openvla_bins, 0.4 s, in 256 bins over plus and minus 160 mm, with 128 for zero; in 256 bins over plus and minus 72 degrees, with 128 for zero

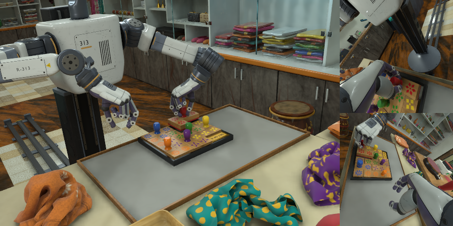R -144 29 954, 7 92 39, 100 -7 -4, 32, tips 15 23 124, 24 71 125, 6 70 125, -10 41 66, -22 39 60. L 51 -2 1213, 6 93 36, 99 -3 -11, 12, tips 15 -33 124, 23 -59 125, 6 -59 125, -10 -43 56, -22 -42 51. Base. Camera 546, -7 -92 -39

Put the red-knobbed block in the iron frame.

128 128 128 128 128 128 85 128 128 128 128 128 128 128 128 128 128 128 128 128 128 128 128 132 130 128 128 127 0 127 128 128 128 128 128 128 128 128 128 128 128 128 128 128 128 128 128
